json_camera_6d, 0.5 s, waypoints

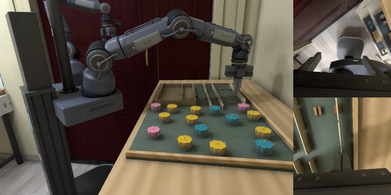R 430 -32 898, 6 95 32, 98 1 -20, 1. L -232 -315 1190, 5 95 32, 63 22 -74, 110. Base. Camera 1166, -5 -95 -32
{"right": {"position": [0.430, -0.032, 0.898], "rotation": [0.192, -0.327, 0.926, 0.980, 0.010, -0.199], "gripper": 0.001}, "left": {"position": [-0.232, -0.315, 1.190], "rotation": [0.773, -0.239, 0.587, 0.632, 0.217, -0.744], "gripper": 0.110}, "base": [0.000, 0.000, 0.000]}

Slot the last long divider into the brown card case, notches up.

{"right": {"position": [0.344, -0.076, 0.901], "rotation": [0.193, -0.324, 0.926, 0.980, 0.014, -0.199], "gripper": 0.000}, "left": {"position": [-0.233, -0.315, 1.190], "rotation": [0.773, -0.241, 0.587, 0.632, 0.216, -0.744], "gripper": 0.110}, "base": [0.000, 0.000, 0.000]}
